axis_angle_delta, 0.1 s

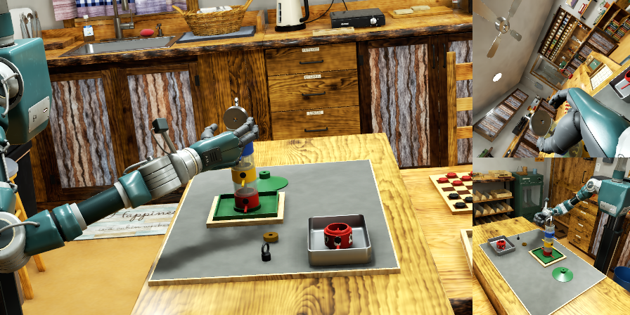R 573 -74 234, 16 98 14, 98 -17 6, 69, tips 15 5 124, 23 89 125, 6 89 125, -10 40 66, -21 39 59. Base. Camera 790 -1610 644, -13 95 -30, 99 11 -10

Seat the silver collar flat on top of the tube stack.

position: 0.2 1.5 0.3; gripper: 6.0; thumb: 0.0 0.4 0.0; index: 0.0 -0.3 0.0; middle: 0.0 -0.2 0.0; ring: 0.0 0.0 0.1; little: 0.0 0.0 0.1
base: 0.0 0.0 0.0
